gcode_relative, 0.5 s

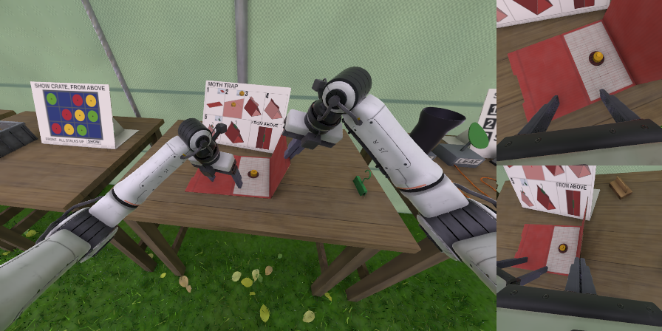R 582 -79 171, 42 20 -88, -1 -97 -23, 1. L 562 133 48, 32 -13 -94, -25 -97 5, 101. Base. Head 6 41. Camera 153 8 493, 75 8 -66, 10 -99 0

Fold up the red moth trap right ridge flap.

T1 G91 G1 X0.0 Y0.0 Z0.0 A0.0 B0.0 C0.0 S0.0
T2 G91 G1 X-7.5 Y91.1 Z-10.4 A3.3 B16.2 C7.7 S128.0
